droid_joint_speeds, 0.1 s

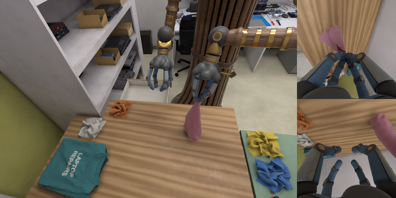R joints 11 13 -48 123 3 -100 -29, 595 67 1092, 47 24 -85, 25 88 39, 52, tips 0 -36 178, 36 1 179, 0 36 179, -36 0 179. L joints 71 83 -112 142 40 -82 -22, 544 297 1126, 45 11 -89, 12 98 18, 0, tips 0 9 179, 11 0 180, 1 -11 179, -9 -1 179. Torso joints 543. Base. Camera 1010 542 1699, -38 -55 -74, -74 66 -11

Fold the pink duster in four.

[0.21, -0.20, 0.03, 0.06, 0.12, 0.24, -0.55, 0.74, 0.000, 0.000, 0.000, -0.009, -0.009, -0.003, 0.000, 0.000, 0.000, 0.000, 0.000, 0.000, 0.03, -0.19, 0.16, 0.00, -0.01, -0.17, 0.43, 1.00, 0.000, 0.000, 0.000, 0.000, 0.000, 0.000, 0.000, 0.000, 0.000, 0.000, 0.000, 0.000, 0.000, 0.000, 0.000, 0.00]
